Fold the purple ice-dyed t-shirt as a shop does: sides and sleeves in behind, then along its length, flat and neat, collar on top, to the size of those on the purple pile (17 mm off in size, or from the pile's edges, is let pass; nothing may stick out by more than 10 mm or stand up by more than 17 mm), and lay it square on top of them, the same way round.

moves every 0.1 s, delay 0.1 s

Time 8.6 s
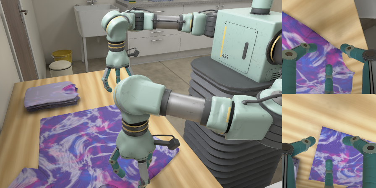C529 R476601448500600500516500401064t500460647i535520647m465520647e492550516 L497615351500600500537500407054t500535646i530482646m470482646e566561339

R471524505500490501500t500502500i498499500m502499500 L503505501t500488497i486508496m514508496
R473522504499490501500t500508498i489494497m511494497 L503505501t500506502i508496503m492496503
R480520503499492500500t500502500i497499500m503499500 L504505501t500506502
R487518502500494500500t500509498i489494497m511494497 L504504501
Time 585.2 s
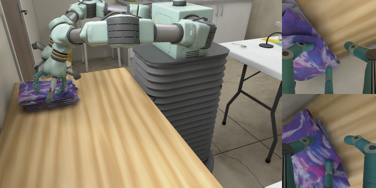C529 R388608486460590484554537576073t500455647i539522647m462521646e430542563 L406607444461591484538500407074t500545647i539478646m461477647e488539416

R506500501 L504499501
R507499501m494504501 L505499502
R507500502 Le500499501
R506499502 L504499501
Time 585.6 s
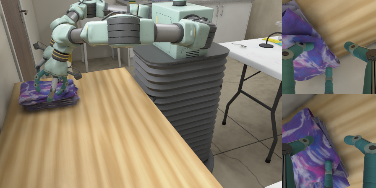C529 R390608486460590484554537576073t500455647i539522647m462521646e430542563 L407607445461591484538500407074t500545647i539478646m461477647e488538416

Rm495505501 L503499501
hold
Rm495506500
hold
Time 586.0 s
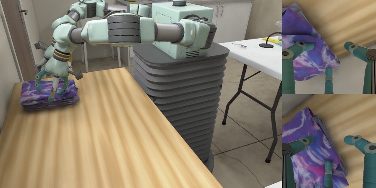C529 R391608486461590484554537575074t500455647i539522647m460522647e430541564 L408607445461591484538500407074t500545647i539478646m461477647e488537416

Rm495506500
Li505499501
Rm496506501
Li505498501
R502498501 L501498500
R502496501m496506500 L502496500
R502494501 L502493500
R502492501m497505500 L502491501
R502490501m498503500 L502490501i504499500
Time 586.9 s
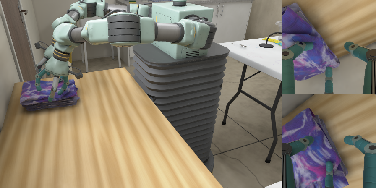C529 R391607486461591484554537575076t500455647i539522647m459525647e430541564 L408606445461591484537500407075t500545647i540477647m461477647e489537416

R503489501m499501500 L503489501
R502491501m502497500 L503491501i499500499
Rm503495500 L502494501i496501500
Li496501500
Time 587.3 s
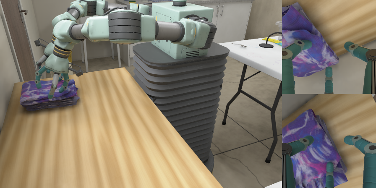C529 R392604487460590484554537576077t500455647i539522647m458527647e430539564 L409603445461591484537500407077t500545647i543476647m461477647e489535415

Li497501500
hold
Rt500501500i499500500 Lt500499500m501501500
R502496500501497499500t500509500i492495500m508496500 L502496501501503500500t500490500i492504500m508505500
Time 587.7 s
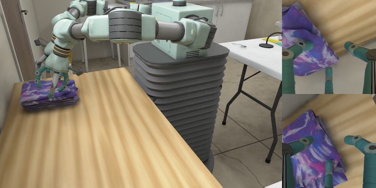C529 R392604487460590484554537576074t500455647i539522647m460523647e430539564 L409603445461591484537500407074t500545647i540477647m461477647e489535416

R503492500502491497500t500512500i489494500m511494500 L502493502501507498500t500488500i489506500m510506500
R504490500503486496500t500512500i489494500m511494500 L503492503502511496500t500487500i489506500m511506500
R505490500503483495500t500513500i489494500m511494500 L504492504501513495500t500487500i489506500m511506500
R505492500503481495500t500513500i489494500m511494500 L506494505502513494500t500487500i489507500m511506500
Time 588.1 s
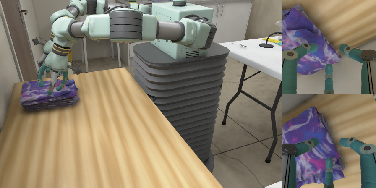C529 R393602486465592483547533582051t500467647i528516647m470517647e430538565 L409601446463592489529500404051t500532647i530483647m471483647e490534415

R505493500503481495500t500513500i489494500m511493500 L506495506501514494500t500487500i489507500m511506500
R506495499503480495500t500513500i489493500m511493500 L506496507502514494500t500487499i488507499m511507499
R506496499504480495500t500506500i495497500m510494500 L506497508502515494500t500494499i490506499m510506499
R507497499504480495500t500505499i495497499m506497499 L507498507502514494500t500495500i494503500m505503500
